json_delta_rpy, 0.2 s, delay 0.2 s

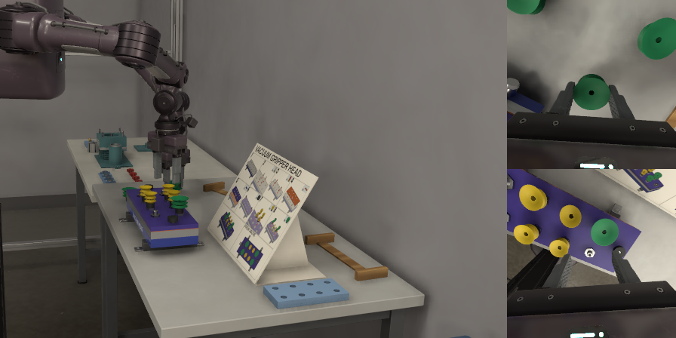R 424 -80 193, 0 0 -100, 68 -74 0, 62. L 453 314 63, 0 0 -100, 74 68 0, 50. Base. Camera 400 -1828 640, 15 96 -23, 99 -14 4

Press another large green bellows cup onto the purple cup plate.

{"left": {"position": {"x": -7.1, "y": -38.7, "z": 25.5}, "grip": 0.36}}
